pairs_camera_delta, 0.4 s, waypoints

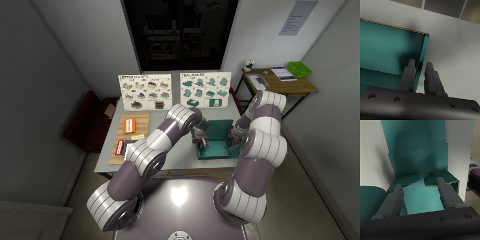R 340 163 881, 0 61 80, 8 79 -60, 69. L 124 172 858, 3 68 74, -100 8 -3, 22. Base. Camera 872, 0 -61 -80

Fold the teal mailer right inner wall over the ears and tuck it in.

R: position x=+0 y=+6 z=+5 rotation rx=-0.3 ry=+0.4 rz=+0.3 grip=+1 | L: position x=+0 y=-3 z=+0 rotation rx=-0.1 ry=-0.4 rz=+0.2 | base forward=+0 left=+0 turn_left=+0.0
